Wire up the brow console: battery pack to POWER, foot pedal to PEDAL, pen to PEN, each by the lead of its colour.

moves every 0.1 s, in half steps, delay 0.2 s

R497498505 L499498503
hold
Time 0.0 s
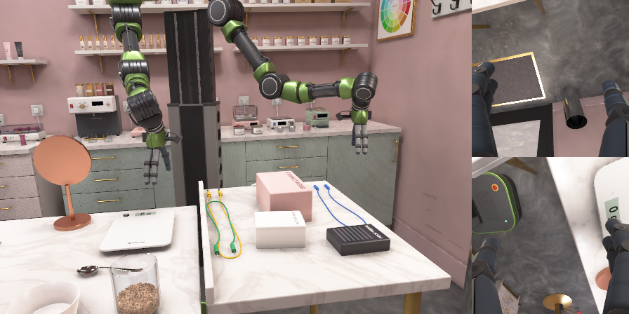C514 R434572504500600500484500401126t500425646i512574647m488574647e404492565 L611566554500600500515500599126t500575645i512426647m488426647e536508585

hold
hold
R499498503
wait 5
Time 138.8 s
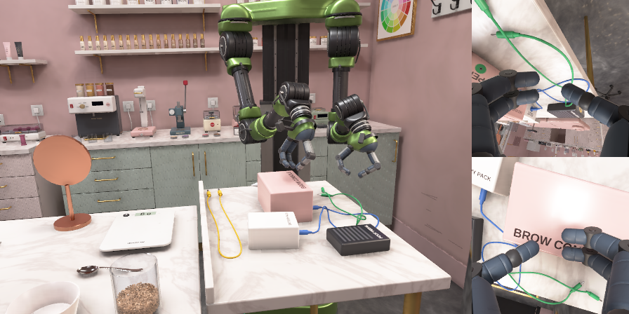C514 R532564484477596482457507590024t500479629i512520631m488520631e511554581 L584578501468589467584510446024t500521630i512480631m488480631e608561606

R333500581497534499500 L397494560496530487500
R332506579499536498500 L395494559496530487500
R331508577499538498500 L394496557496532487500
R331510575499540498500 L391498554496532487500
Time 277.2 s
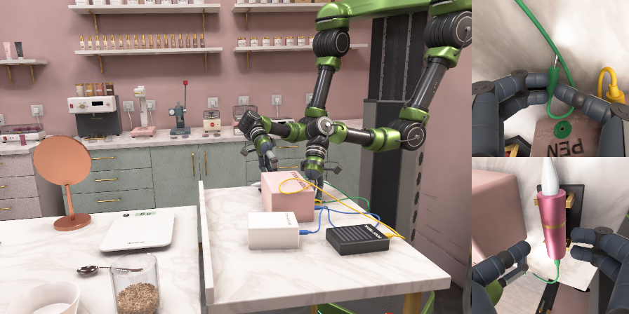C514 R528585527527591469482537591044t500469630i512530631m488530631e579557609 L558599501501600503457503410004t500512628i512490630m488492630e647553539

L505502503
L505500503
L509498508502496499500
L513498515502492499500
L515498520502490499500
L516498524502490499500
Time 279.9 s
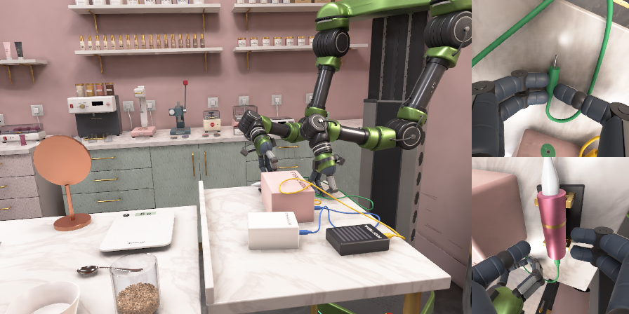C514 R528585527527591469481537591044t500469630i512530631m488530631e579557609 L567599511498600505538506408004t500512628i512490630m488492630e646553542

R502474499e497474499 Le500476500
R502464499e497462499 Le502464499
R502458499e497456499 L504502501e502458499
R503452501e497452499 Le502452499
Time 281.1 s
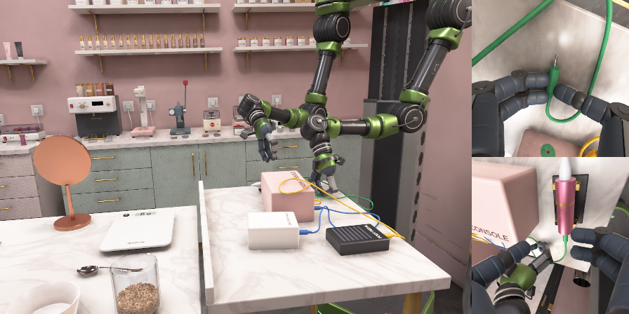C514 R528569527527591469482537591044t500469630i512530631m488530631e579541609 L568599511498600505538506408004t500512628i512490630m488492630e647538542

hold
L503498501500488500500
L503498501503474501500
L501498502505456503500
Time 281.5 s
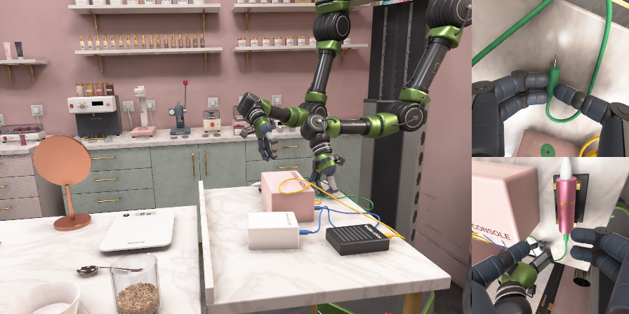C514 R528569527527591469482537591044t500469630i512530631m488530631e579541609 L568599511498600505539506408004t500512628i512490630m488492630e647537542

L503500501508442506500
L503500501514430512500
L504498501521422519500
L504498501522416524500
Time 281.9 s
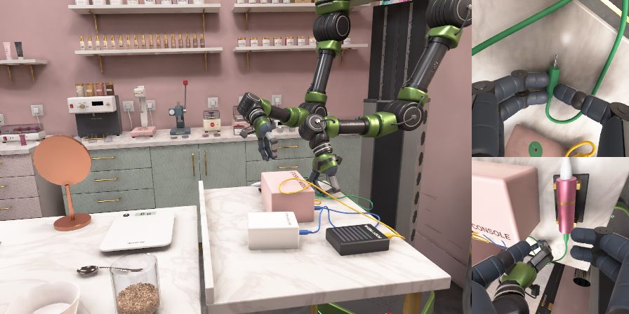C514 R528569527527591469482537591044t500469630i512530631m488530631e579541609 L567599511493599508562511423004t500512628i512490630m488492630e644536541

L504500501522414529500
L504500501518414530500
L505500503514414531500
L505500503509414527500
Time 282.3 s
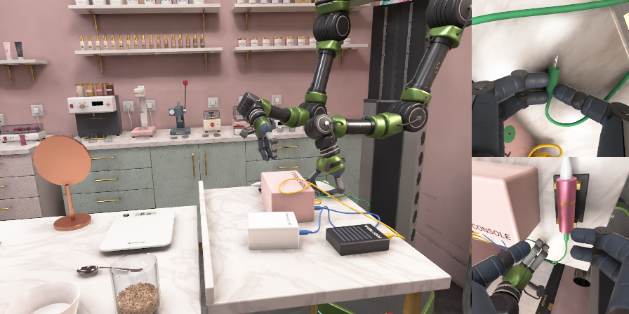C514 R528569527527591469481537591044t500469630i512530631m488530631e579541609 L567598511471595511589531465003t500511627i512490630m488492631e649538539

L506500505504414520500
L504500505502414514500
L504500505501414508500
L503500503501414504500t500498500i500503498m500503498
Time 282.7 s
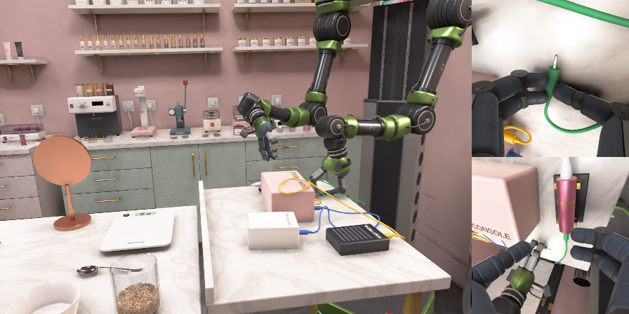C514 R528569527527591469481537591044t500469630i512530631m488530631e579541609 L567598511459591496591541509003t500511627i512490631m488491631e655540540

L503500503500414500500
L503502503503414497500
L502502506506414492500
L501502504511414488500
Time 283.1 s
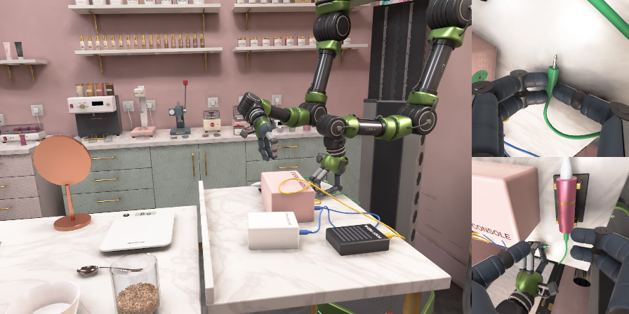C514 R528569527527591469481537591044t500469630i512530631m488530631e579541609 L567598511464591480579541545004t500511628i512489631m488491631e656540541

L501502504516414484500
L501502504524414484500
L503502503529414485500
L503500501534414487500
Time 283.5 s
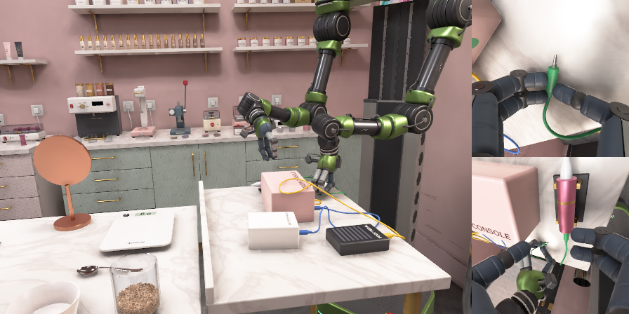C514 R528569527527591469481537591044t500469630i512530631m488530631e579541609 L568598511485596475548529583004t500511628i512489631m488491631e650538539

L503500501534416489500
L503500501529424493500
L503500501522436497500
L503500503515458500500
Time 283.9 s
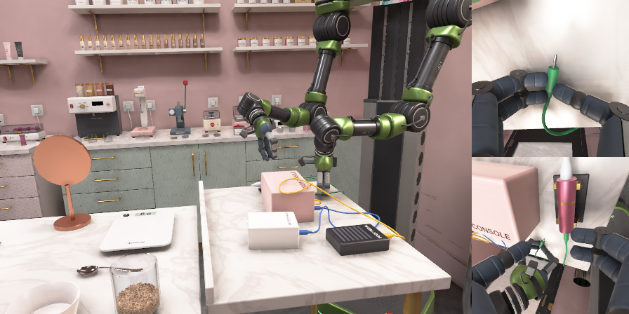C514 R528569527527591469482537591044t500469630i512530631m488530631e579541609 L568599512499599488508512599004t500511628i512489631m488491631e647536535

hold
L503500501t500496499i500505498m500504498
hold
hold
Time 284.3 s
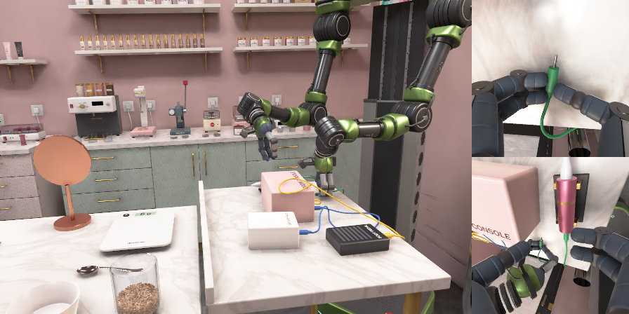C514 R528569527527591469481537591044t500469630i512530631m488530631e579541609 L568599512501600493495507600004t500511628i512490631m488491631e648537534

hold
Rt500501500i500499500m500499500 Lt500496498m500505498
R498498494t500505500i500495500m500495500 Lt500498498i500504498m500503498
R493498485t500505500 Lt500503500i500498499m500497499
R488496476501502502500t500505500i500495500m500495500 Lt500508501i500492500m500491500
R483496468503504501500t500505500i500495500m500495500 L503496501498500501500t500509501i500491500m500490500
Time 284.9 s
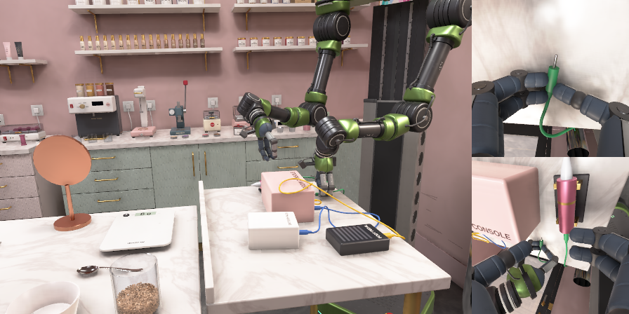C514 R527569525527591469482537591035t500474630i512526631m488526631e579540609 L568599512500600493494507600006t500512628i512489630m488489630e648537534

R479496461503504503500t500505500i500495500m500495500 L503484501496504499500t500510502i500492500m500492500
R472496452505504503500t500503498i500498499m500498499 L503470501492510501500t500508502i500496500
R468496445505506503500t500508496i500494498m500494498 L501460504484524501500t500503501
R463496438505508503500t500503499i500498499m500498499 L503460503472538503500t500499500
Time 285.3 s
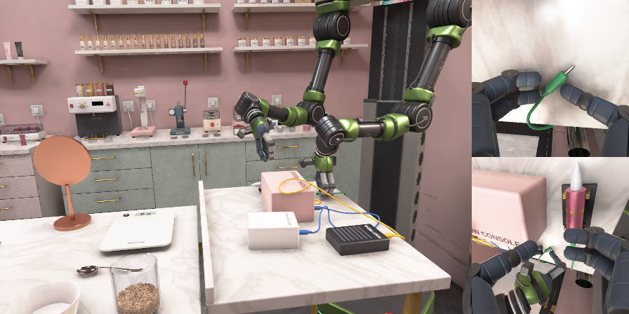C514 R524569520526592470483535592026t500478629i512522630m488521631e575538605 L568597512500600491496509600024t500522630i512481631m488481630e648537535

R462496432505508503500t500506497i500495498m500495498 L504468505454562508500
R461496431506508505500t500497502i500501501m500501501 L506478506444582514500
R464498432506508505500 L506486506443596518500
R469502434508508504500 L508494506452602522500
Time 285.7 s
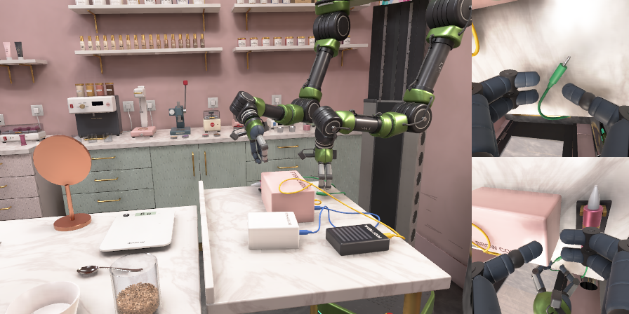C514 R517568508524593472487532594019t500482628i512518629m488518629e568534597 L568592512488594469529533590024t500521630i512480631m488480630e651539539

R472506440506508505500t500498501 L507496502465604522500
R475508443506508505500 L508498499476606518500
R480510452505508503500 L506498498485606513500
R485508459503508503500 L506500498492606509500
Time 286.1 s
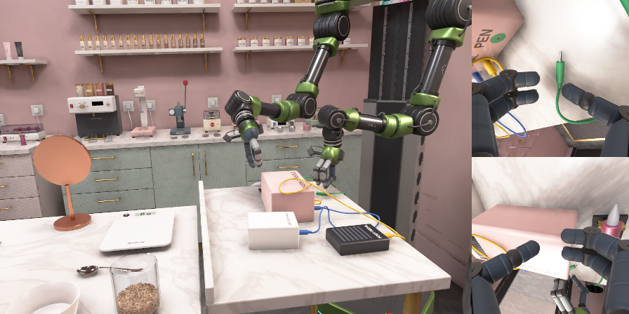C514 R512570499521594474490528595023t500479629i512520630m488519630e563528589 L568591512458585467565553554024t500521630i512480631m488480630e662542544

R488506468503506501500 L506500498497606503500
R492504475503504501500 L503500497499608498500
R495502485 L501500497501608489500
L501498497498608482500
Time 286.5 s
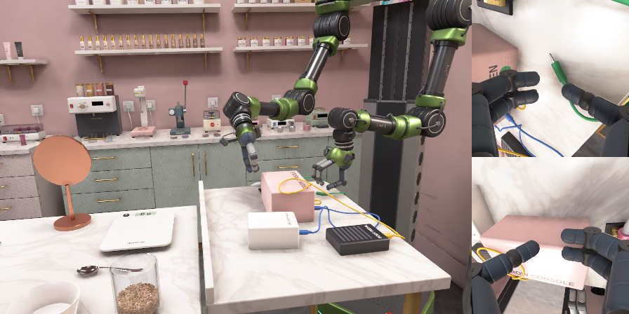C514 R510571493520595476493526596023t500479629i512520630m488519630e560524585 L568591512445583494583555508024t500521630i512480631m488480630e666543544

L499498498493606471500
L498496501486606462500
L496496501477606459500
L497496503470606459500
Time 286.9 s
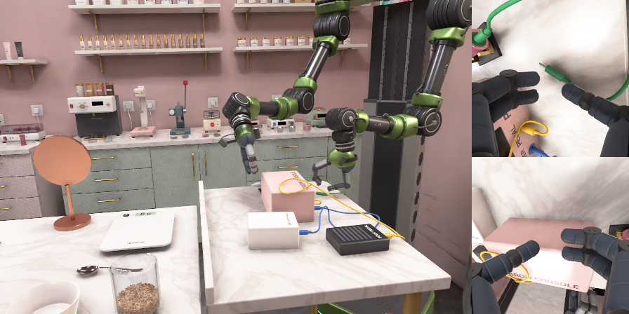C514 R509571493519595476493526596023t500479629i512520630m488519630e560524584 L568591512459590517582544464024t500521630i512480631m488480630e657541540

L497496505468606464500
L499496504468606472500
L499496504471606482500
L501498504475604489500
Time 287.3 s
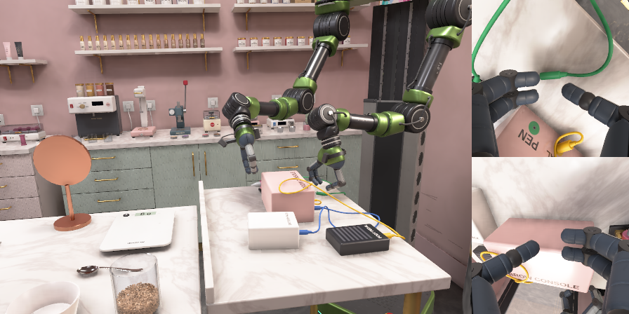C514 R509571493519595476493526596023t500479629i512520630m488519630e560524584 L568591513488598517553520418024t500521630i512480631m488480630e649538541

L503500501480592496500
L503502501485576499500
L502502499490548501500
L503502501494526500500
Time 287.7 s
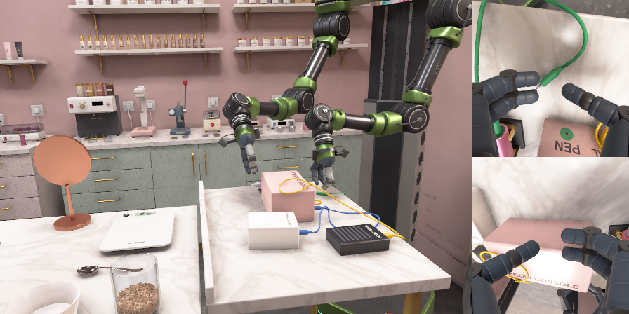C514 R509571493519595476493526596023t500479629i512520630m488519630e560524584 L568591513500600508505508400024t500521630i512480631m488480630e652539544

R503498501 L503500501498510501500
hold
hold
hold
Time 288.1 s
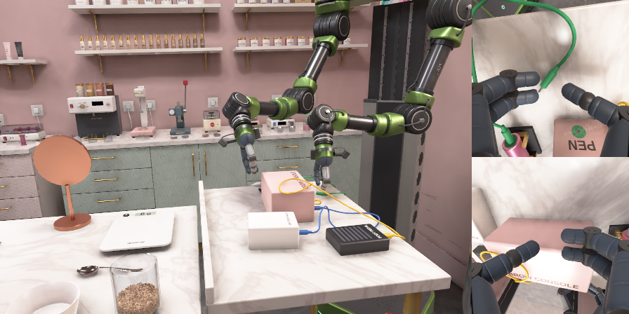C514 R509571493519595476493526596023t500479629i512520630m488519630e560524584 L568592513501600506493506400024t500521630i512480631m488480630e654540544

R504520501 L502500499500510500500
R506546500 L502502499500522500500
R511572501 L503506501500536500500
R513586500 L504508501498548501500
R513586500 L504510501499556503500
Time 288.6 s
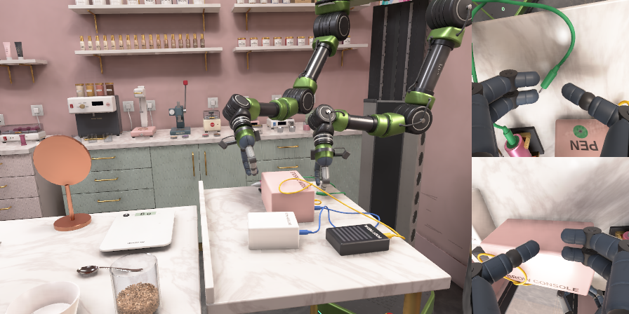C514 R510575493520595476493526596023t500479629i512520630m488519630e560524584 L568592513501600506487506401024t500521630i512480631m488480630e655540544

R513576500499500503500 L504510501499560503500
R511564501 L504510501501556502500
R511554503 L504510499501548502500
R509536501 L504514499500532500500
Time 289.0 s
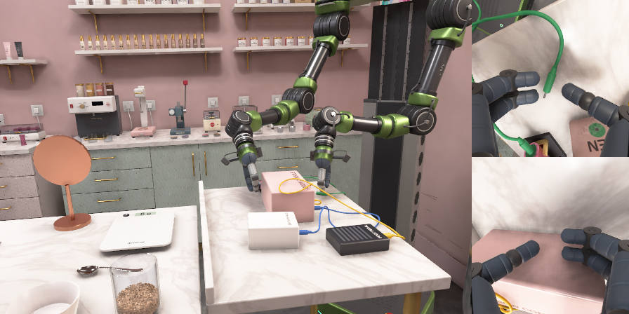C514 R511589493519595476493526596023t500479629i512520630m488519630e560524583 L568594513502600505458505409024t500521630i512480631m488480630e659542545

R509520501 L503522501500518500500
L503528501
L503530501
L503522501
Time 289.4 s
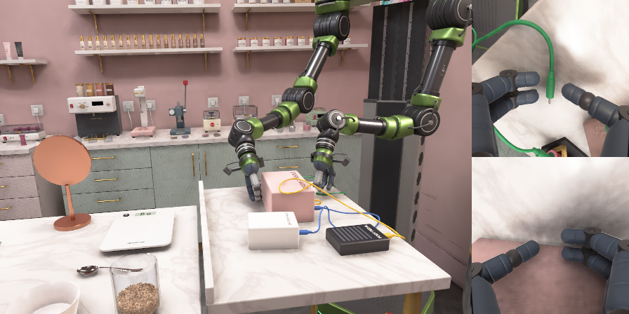C514 R512595493519595475493526596023t500479629i512520630m488519630e560523583 L569597513503600505443506418024t500521630i512480631m488480630e661542545

hold
L503510503500500500500
hold
Lt500502502
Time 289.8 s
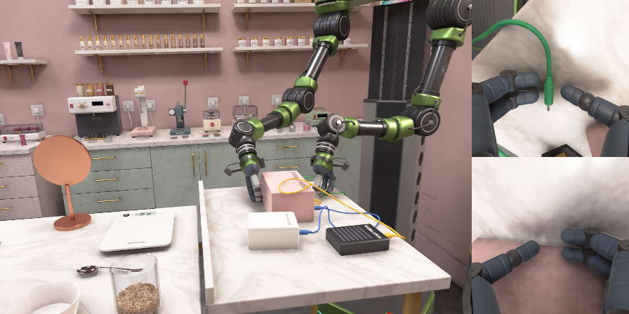C514 R513595493519595475493526596023t500479629i512520630m488519630e560523583 L568599512503600504442505418023t500520628i512480631m488480630e661542545

hold
Lt500499502i500504500m500504500
Lt500497502i500505500m500505500
Li500505500
Lt500497501i500505500m500505500
Lt500497501i500505500m500505500
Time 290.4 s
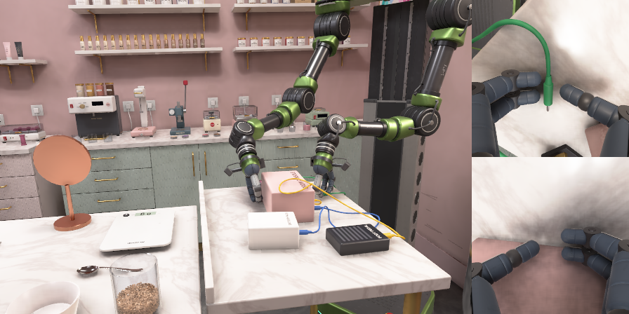C514 R513595493519595475493526596023t500479629i512520630m488519630e560523583 L568599512502600504442504418016t500517628i512484631m488484630e661542545

Lt500497501i500505500m500505500
Lt500497502i500505500m500505500
Lt500497502i500505500m500505500
Lt500502502i500501500m500502500
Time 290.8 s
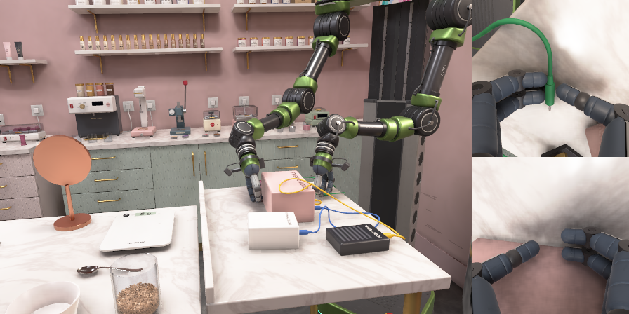C514 R513595493519595475493526596023t500479629i512520630m488519630e560523583 L568599512502600504442504419007t500514628i512490631m488489631e661542545

Lt500501500i500501499m500501499
Lt500498499i500502498m500502498
Lt500496498i500504497m500503497
Lt500496499i500503498m500503498
